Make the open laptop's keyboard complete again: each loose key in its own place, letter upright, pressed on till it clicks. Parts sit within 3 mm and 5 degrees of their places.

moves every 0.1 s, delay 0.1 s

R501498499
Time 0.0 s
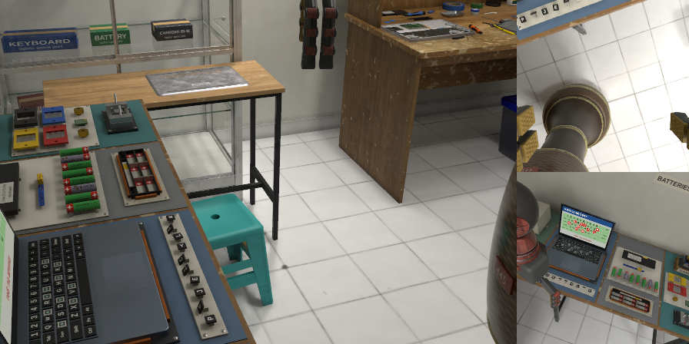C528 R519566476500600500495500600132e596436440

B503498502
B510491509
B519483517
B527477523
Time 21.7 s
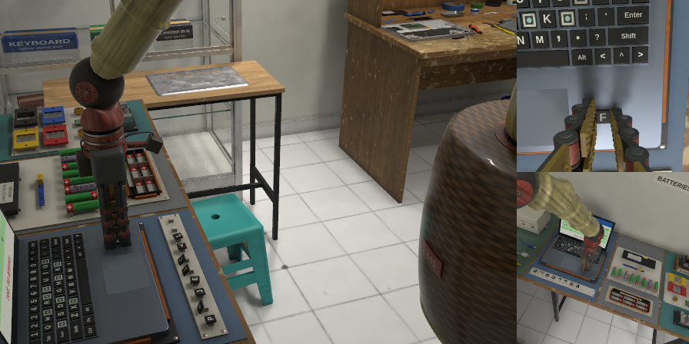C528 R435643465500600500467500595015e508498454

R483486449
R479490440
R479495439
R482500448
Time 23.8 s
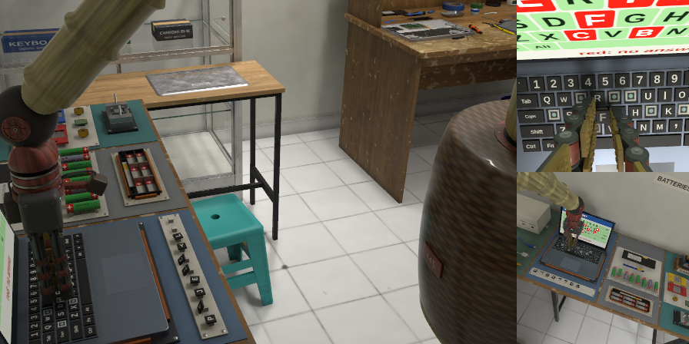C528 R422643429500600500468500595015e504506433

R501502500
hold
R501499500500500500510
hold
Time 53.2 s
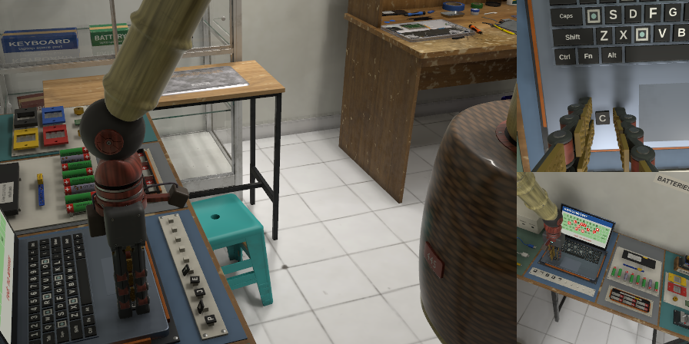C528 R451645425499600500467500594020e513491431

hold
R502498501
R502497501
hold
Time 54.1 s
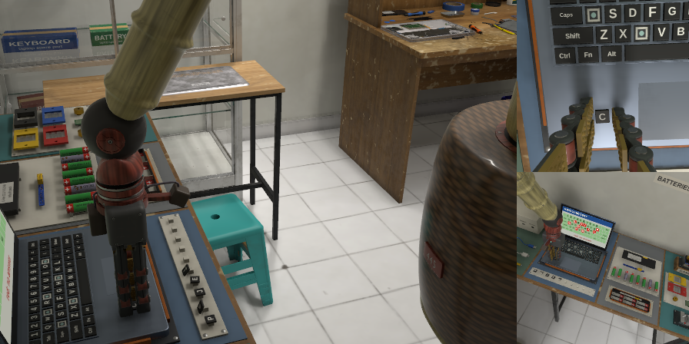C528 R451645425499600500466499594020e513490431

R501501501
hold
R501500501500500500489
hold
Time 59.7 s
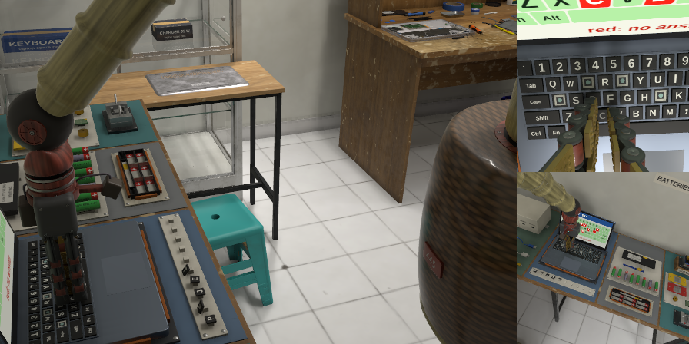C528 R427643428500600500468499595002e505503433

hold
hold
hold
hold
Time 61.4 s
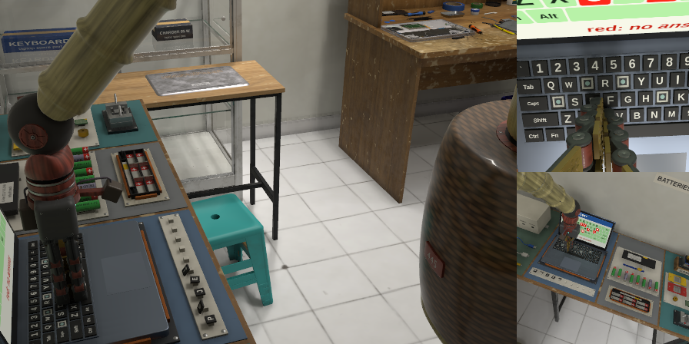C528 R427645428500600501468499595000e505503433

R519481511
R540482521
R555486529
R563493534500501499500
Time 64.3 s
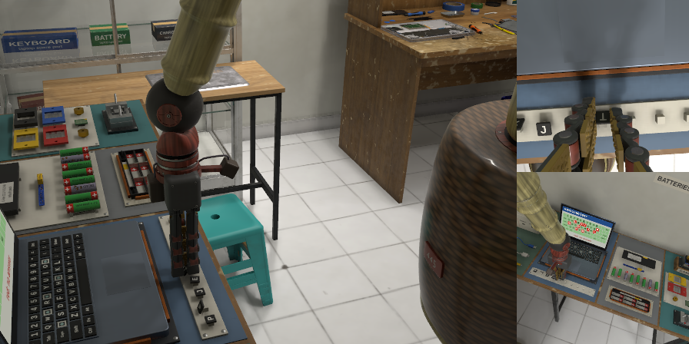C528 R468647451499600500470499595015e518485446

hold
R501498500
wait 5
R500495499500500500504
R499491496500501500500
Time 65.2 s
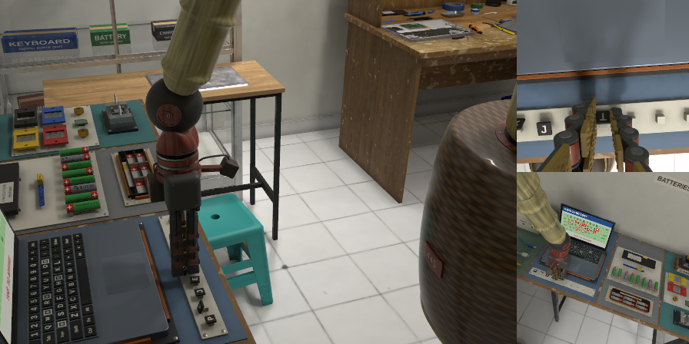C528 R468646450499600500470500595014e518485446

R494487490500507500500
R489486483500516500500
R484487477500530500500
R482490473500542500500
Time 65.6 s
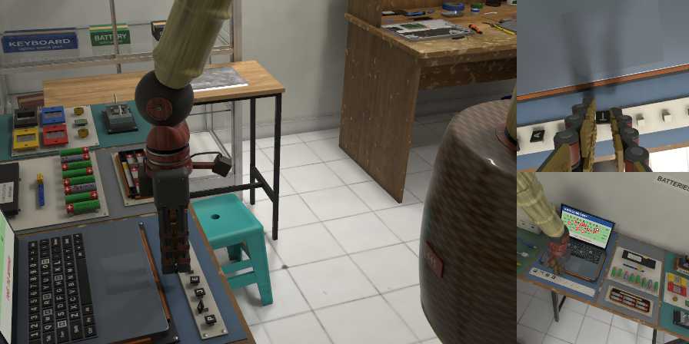C528 R463641444500600501494499600014e519483442

R480494471499551500500
R481497471499555501500
R483499475499554501500
R486501478500550501500
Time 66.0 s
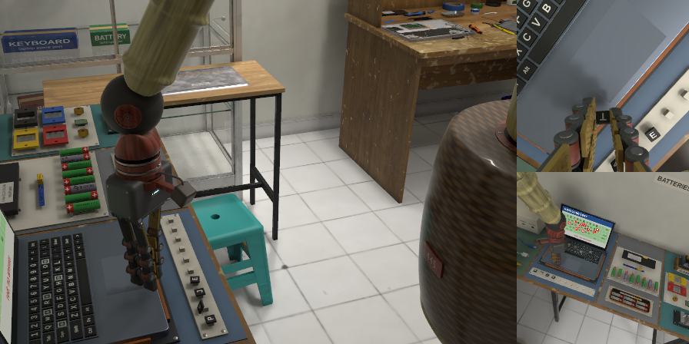C528 R454640432500600501565500576014e516486435

R490504484499542500500
R492504489499532501500
R496503495499520501500
R500502498500511501500
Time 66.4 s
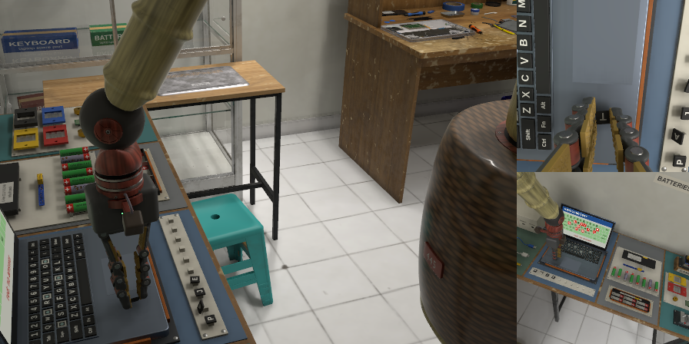C528 R451643426499600500593500536014e514489432

R502502498500505500500
R502503498
R501503498
R502505498
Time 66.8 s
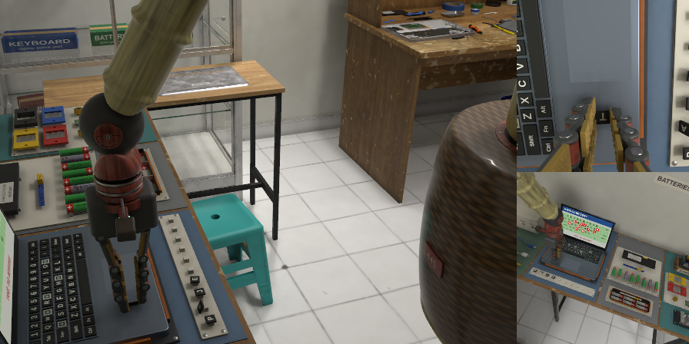C528 R451644426499600500595500532015e514490431

hold
R501504500500500500510
R501502501500500500505
R500501501
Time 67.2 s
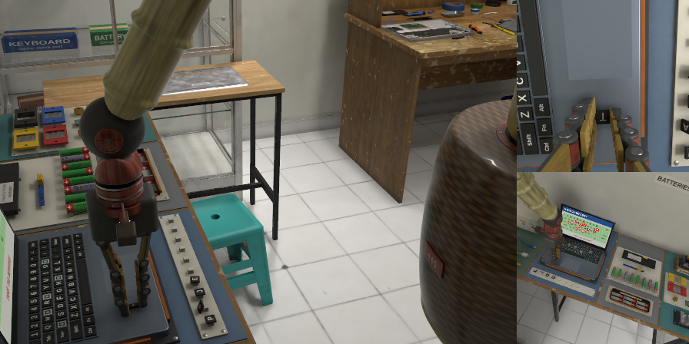C528 R451645425500600500595500532015e513491431

hold
hold
R502498501
Re494500500
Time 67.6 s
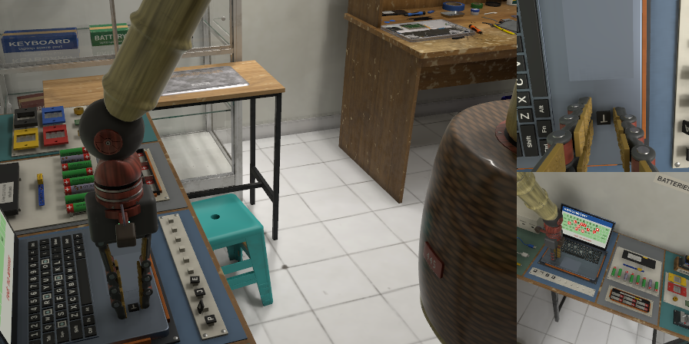C528 R451645425500600500595500532020e513491431

R501497501
hold
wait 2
R501497500
R501496500500498500500
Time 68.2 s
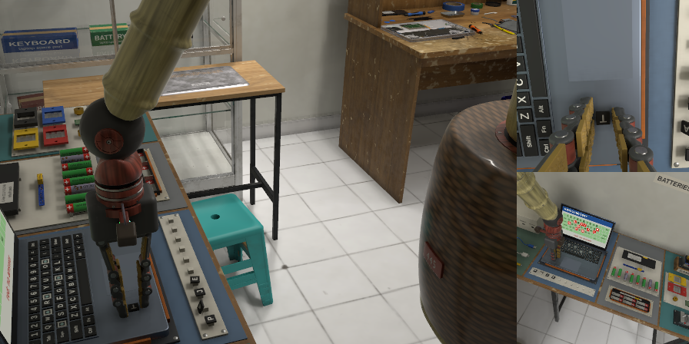C528 R451645425500600500595500532020e513490431

R501494500500492500500
R501493501500483500500
R500491500500469500500
R501491500500457500500
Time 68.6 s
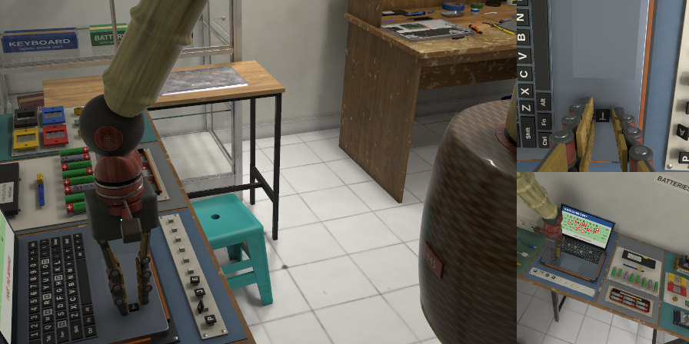C528 R451643425500600500590500543020e514489431

R501492500500449500500
R502495500500445500500
R502499500500445500500
R502503500500449500500
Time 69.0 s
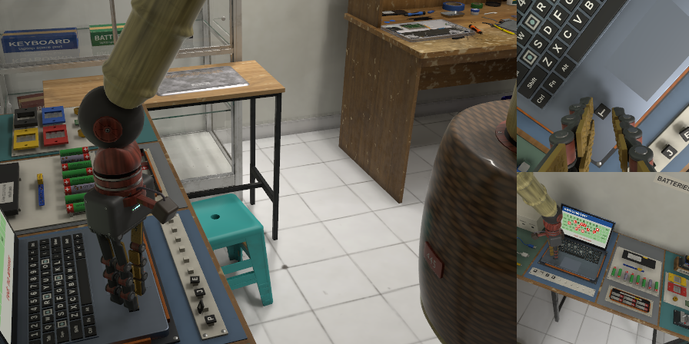C528 R451641425499600500530500595020e515487431

R501504500500458500500
R500502500500467500500
R501500501500479500500
R501499501500489500500
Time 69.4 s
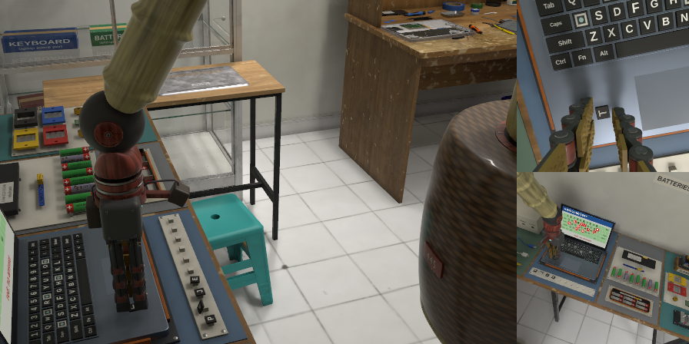C528 R451643425500600500473500596020e514489430

R501499501
hold
hold
hold
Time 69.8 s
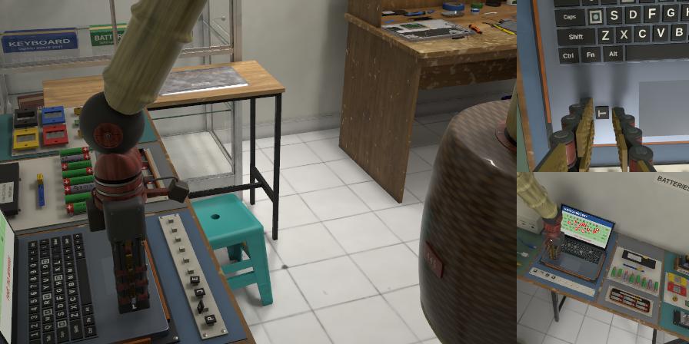C528 R451643425500600500468500595020e514489431

R501502500
R501505500
R501506500
R500502500
R501500500
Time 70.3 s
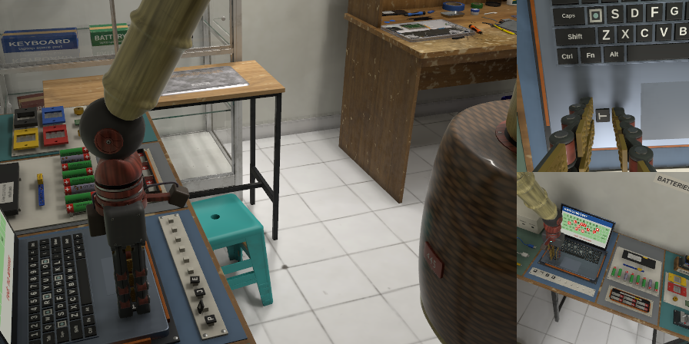C528 R451645424500600500468500595020e513491430

hold
R502499501500500501489
hold
hold
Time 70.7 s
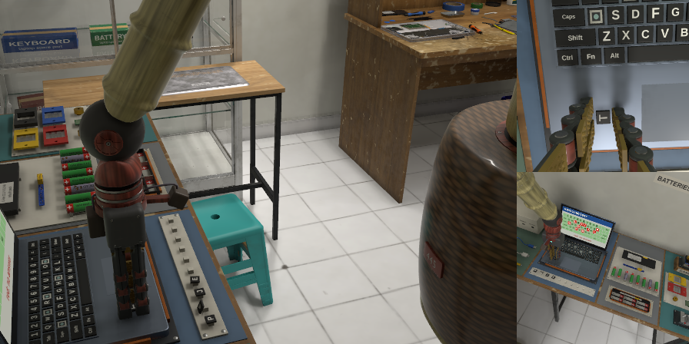C528 R451645424499600500468500595020e513490430

hold
hold
hold
R501499501500500500493
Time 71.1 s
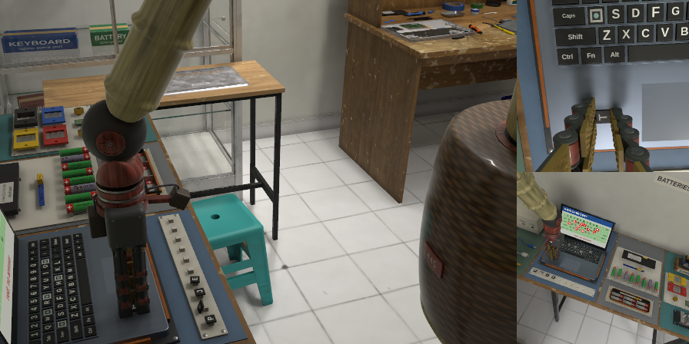C528 R451645424499600500468500595015e513490430

hold
hold
hold
R498495501
R494491502500501500500
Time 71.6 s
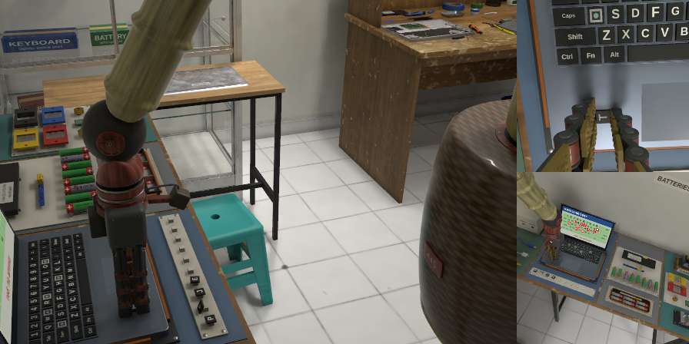C528 R451645425499600500468500595014e513490430

R484488503500507500500
R475488505500516500500
R467489507500531500500
R463492508500543500500
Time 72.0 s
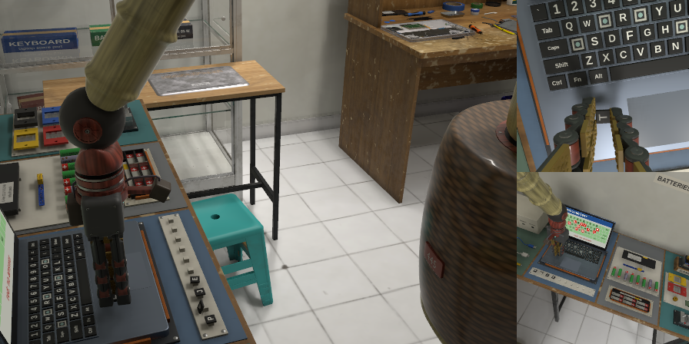C528 R441641426499600500493500600014e511492432

R460494508500551501500
R461496508500555501500
R465498507499555501500
R470500506499551501500
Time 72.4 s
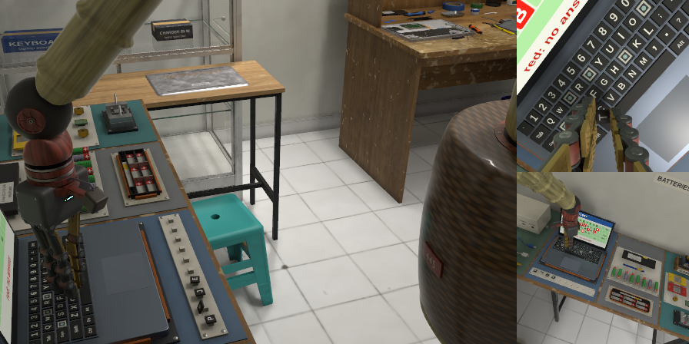C528 R424640429500600500565500576014e505502434

R478503505500542501500
R485504503500532501500
R493504502500521501500
R498502501500511501500
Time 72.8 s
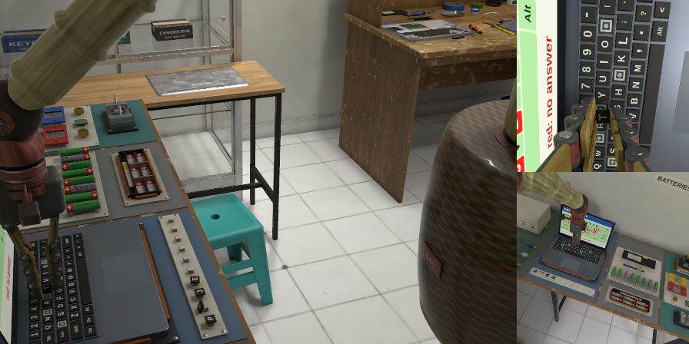C528 R416642431500600500593500536014e502509435

R501501500500504501500
hold
hold
hold
R502500500
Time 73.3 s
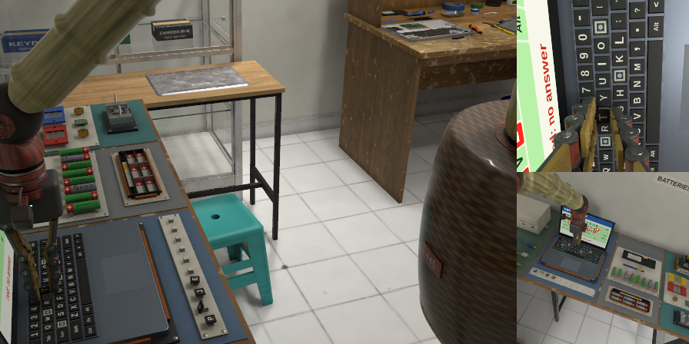C528 R416642431499600500595501533014e502510435

R502501501
R502502501
R502501500500501500500
R502500500
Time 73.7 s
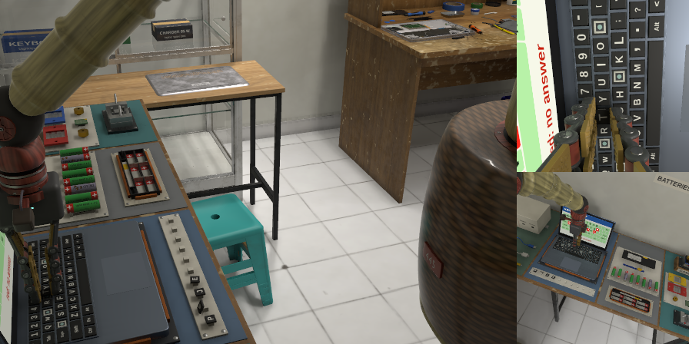C528 R417644431499600500595501532014e502511435

R501499500500500500510
hold
hold
hold
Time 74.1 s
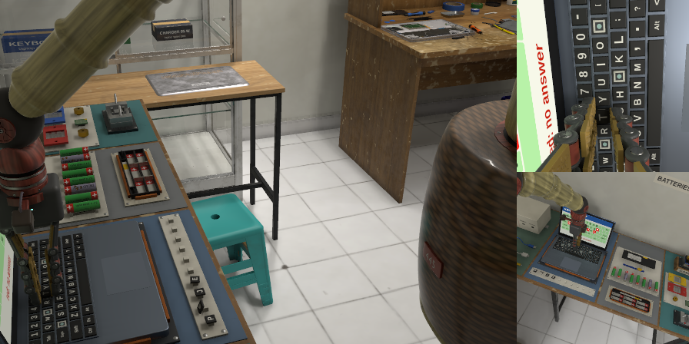C528 R416644431499600500595501532018e502511435

hold
R502498500500500500492
hold
hold
hold
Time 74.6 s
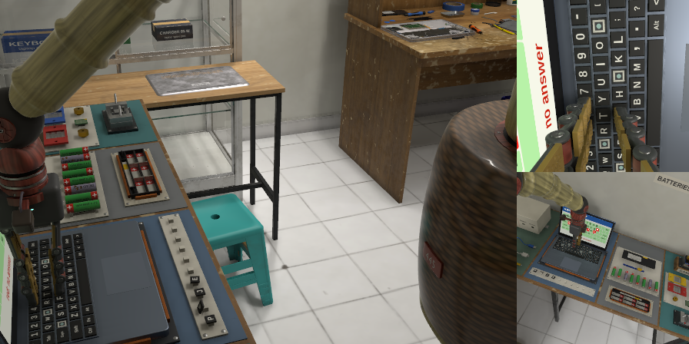C528 R417644431499600500595501532024e502511435

hold
hold
R501497501
R501496501500500500483
hold
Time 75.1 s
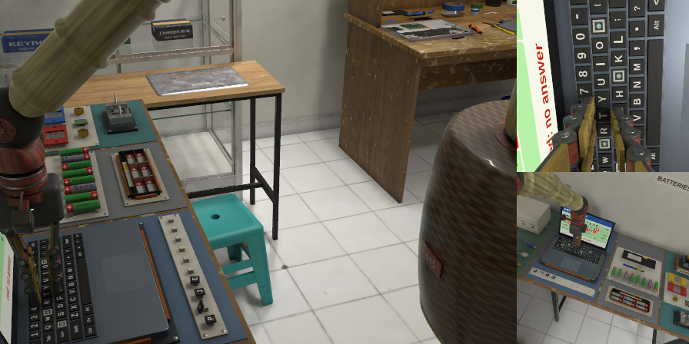C528 R417644431499600500595501532017e502511435

hold
hold
hold
hold
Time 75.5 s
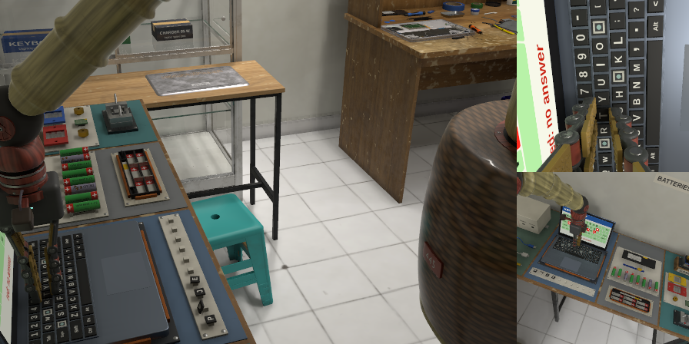C528 R416643431499600500595500532006e502511435

hold
hold
hold
hold
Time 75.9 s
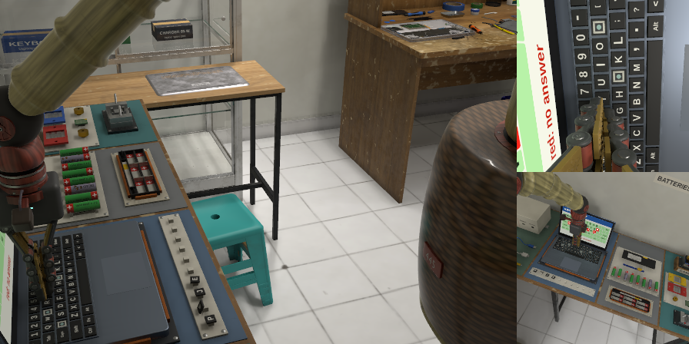C528 R416643431499600500595500532000e502511435

hold
R501499500
R502501500
R503504500
R503506501
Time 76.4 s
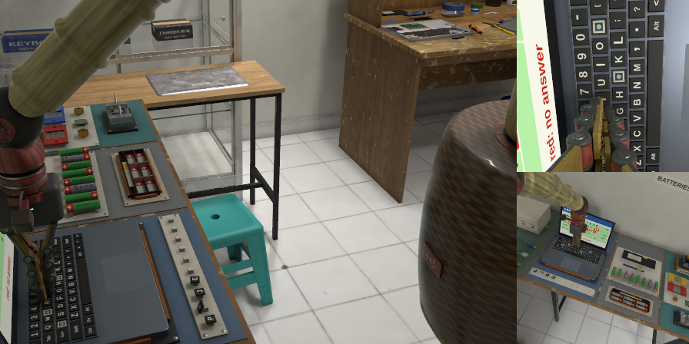C528 R417645431500600500595500532000e501511435

R503506501
R504508501
hold
hold
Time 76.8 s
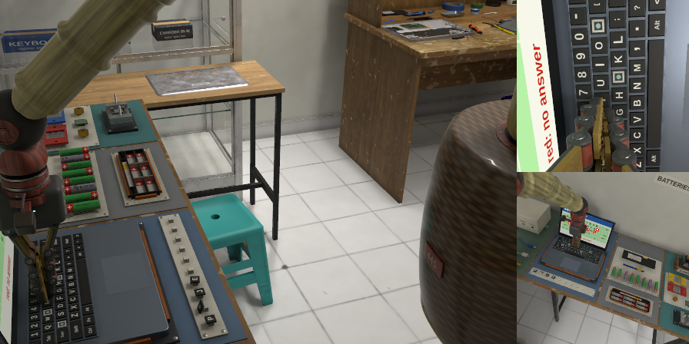C528 R417645431499600500595501532000e501512435

R502501501501500499513
R502493501
R509487502
R520483504500498501500
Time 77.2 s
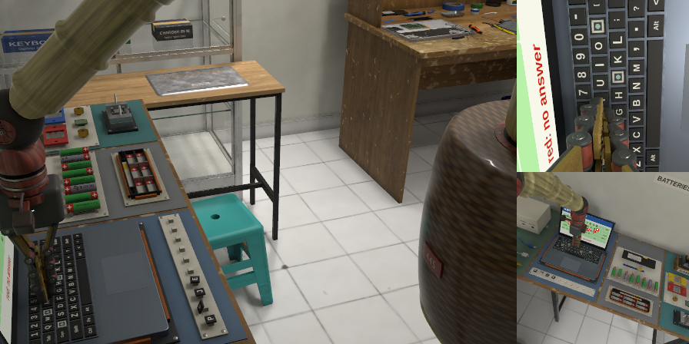C528 R417643431500600500595500532000e502509435

R540484509500489501500
R557487513500476500500
R569492516500461499500
R574496517501449499500
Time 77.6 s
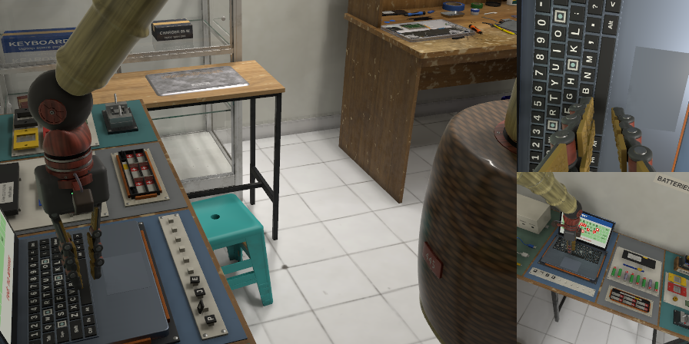C528 R439638436498600500579501562019e511491438

R572501516501445499500
R566504514501447499500
R554508512501454498500
R540510509501462498500
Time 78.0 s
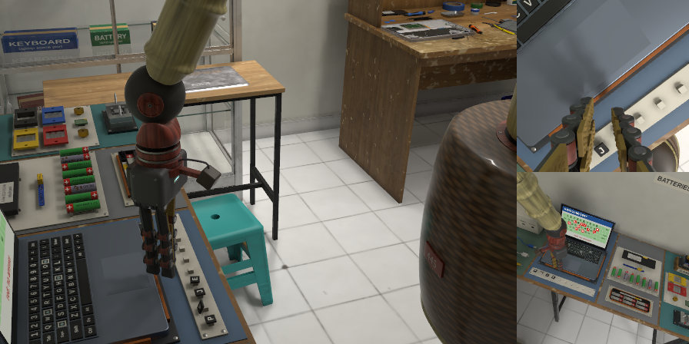C528 R467640442498600500515500599019e521480441

R522509505500474499500
R510507502500485499500
R503503501500493499500
hold
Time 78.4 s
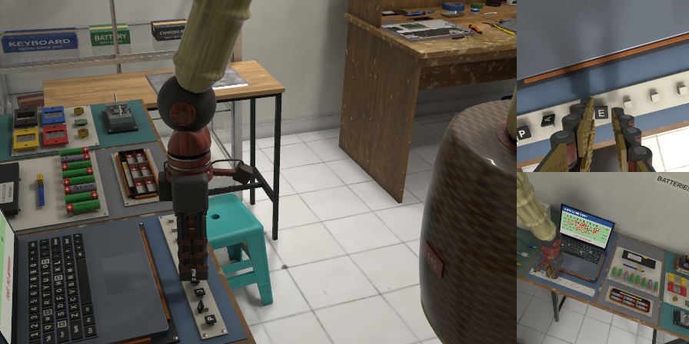C528 R473644444499600500488500599019e521481442

hold
hold
R501500499
R500502499
R500504499500501501500
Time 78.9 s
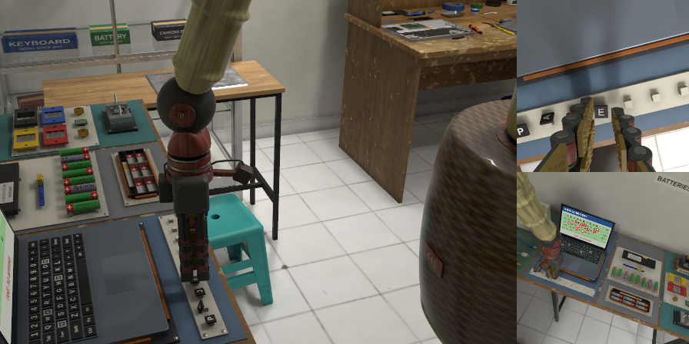C528 R473644444500600500488500599019e521482442

R500505499
R501503499
R501501500
hold
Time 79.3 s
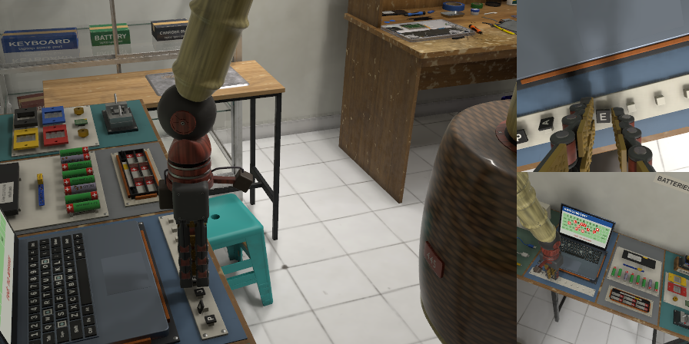C528 R473647443499600500488500599019e520483442

R502499501500500500490
Re492502498
R501499500
hold
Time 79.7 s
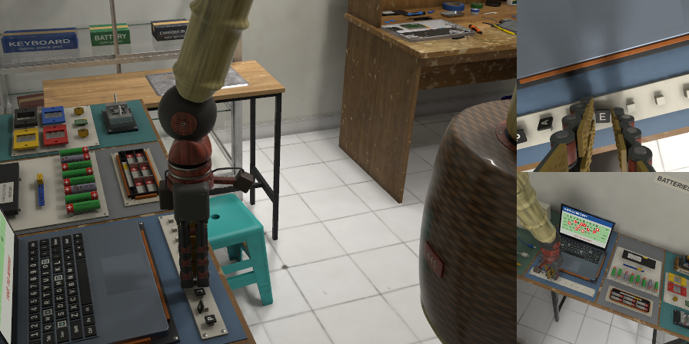C528 R473647443499600500488500599019e519483442

hold
hold
hold
R501498500500500500494
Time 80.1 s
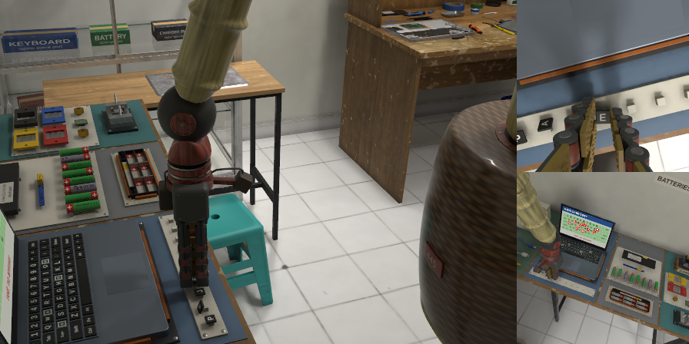C528 R473647443499600500488500599015e519483442

hold
hold
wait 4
R495492497
R485486494
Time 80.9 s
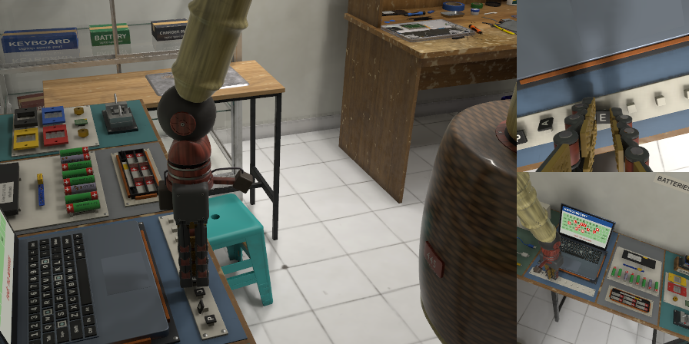C528 R472646443499600500488500599015e519483442

R466483487500498500500
R449485480500497500500
R436487474500495500500
R431491472500492500500
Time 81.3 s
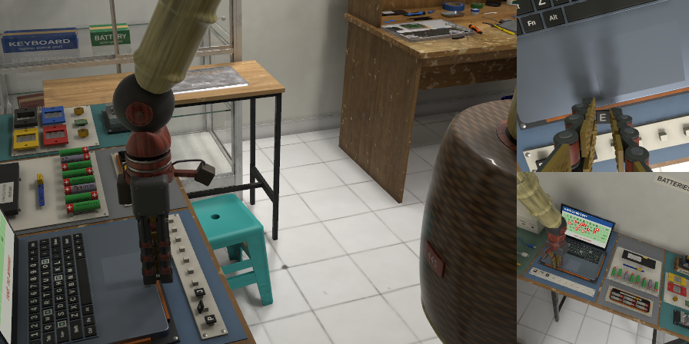C528 R452640435500600500484500599015e515487437

R433495472500491501500
R440498475500491502500
R452501481500492502500
R464504486499494502500
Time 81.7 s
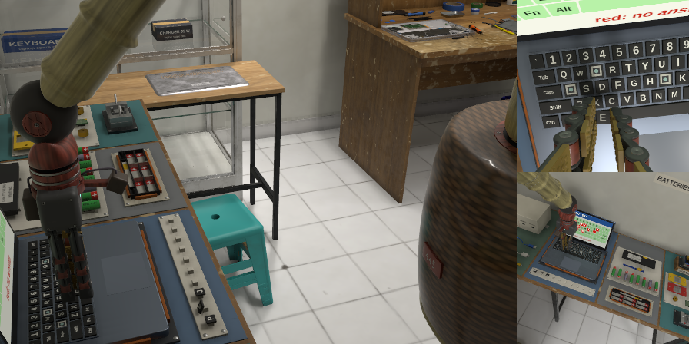C528 R426640424500600501472499596015e506501431

R479505492499496502500
R491504497
R499502500500499501500
hold
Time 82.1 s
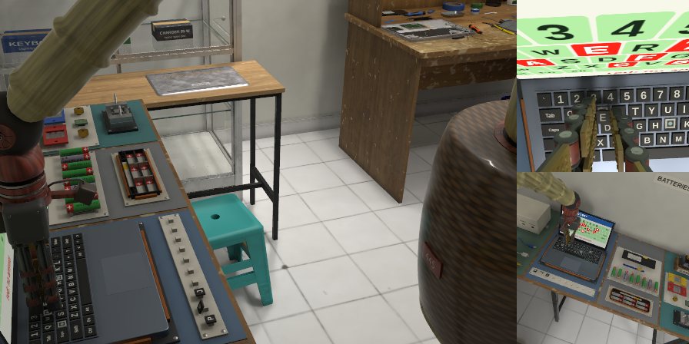C528 R420642422499600500468499595015e503507429

hold
hold
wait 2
R501498502
hold
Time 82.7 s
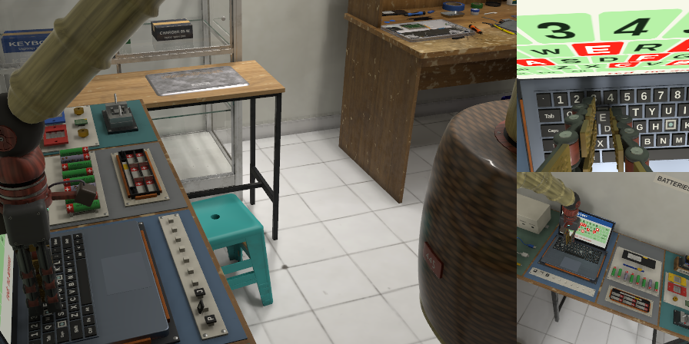C528 R419642422499600501468499595015e503507429

R501498501
hold
hold
R501500500
R501502499
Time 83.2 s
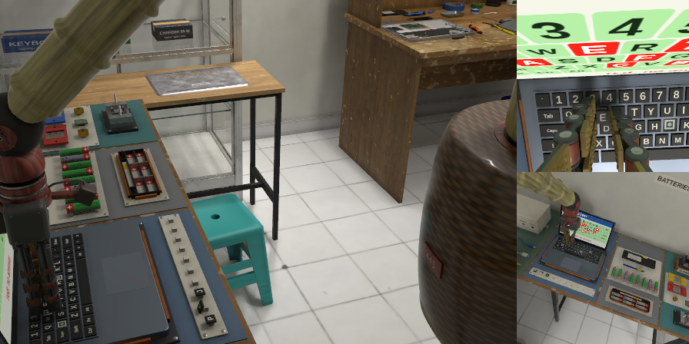C528 R419643422499600501468499595015e503508429

R501503499
R501502500
hold
R502499501500500500510
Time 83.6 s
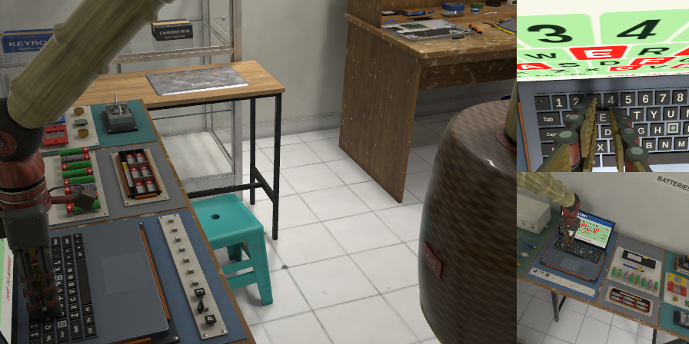C528 R419644422499600501468499595015e503509429

hold
hold
hold
hold
R501498500500500500496
